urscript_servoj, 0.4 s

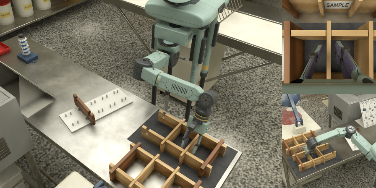R joints 2 109 -90 88 -96 92 93, 724 370 918, 42 -5 -91, -13 -99 0, 39. Torso joints 584. Base. Camera 1515 583 1921, -65 -39 -66, -52 85 1
servoj([0.0282, 1.9105, -1.5641, 1.5359, -1.6688, 1.6140, 1.6303])
rq_move(173)
set_torso([0.584])
set_base([0.000, 0.000, 0.0000])

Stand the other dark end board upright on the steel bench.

servoj([0.0303, 1.9973, -1.4815, 1.4240, -1.5605, 1.7154, 1.5526])
set_base([0.000, 0.000, -0.0001])
